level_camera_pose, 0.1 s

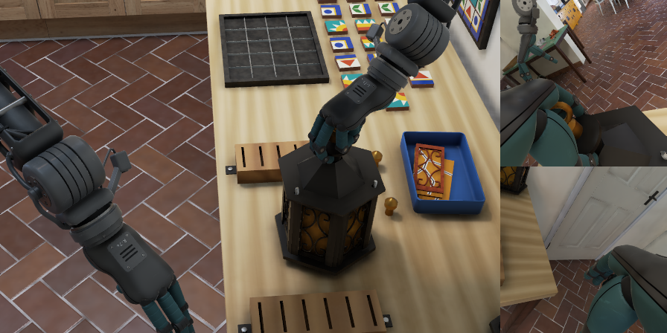R -125 747 511, 1 100 0, 77 -1 -63, 96, tips 15 -12 123, 21 106 124, 4 106 125, -13 107 122. L 139 731 805, -9 99 -7, 83 11 55, 24, tips 16 -27 122, 25 -69 124, 6 -64 123, -10 -43 56. Base. Camera 1752, 0 69 72, 100 0 0
R469687378501600500577499437096t500500500i500500500m500500500r500500500 L535683451491599493583511555024t500500500i500500500m500500500r500500500 B500500500

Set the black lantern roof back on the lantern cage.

L535684451491599493583511555009t506466486i495523492m500508497
